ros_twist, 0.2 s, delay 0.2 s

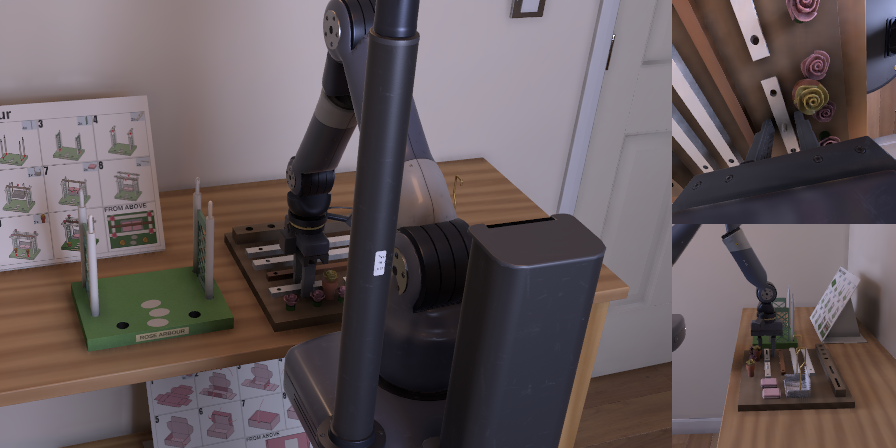R 474 27 33, 0 0 -100, -100 -1 0, 32. Base. Camera -956 584 1021, 80 -34 -49, -35 -93 8

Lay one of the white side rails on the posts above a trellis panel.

twist: {linear: {x: 0.001, y: -0.004, z: 0.003}, angular: {x: 0.00, y: 0.00, z: 0.00}}
gripper: {position: 0.012}
cmd_vel: {linear: {x: 0.000, y: 0.000}, angular: {z: 0.00}}
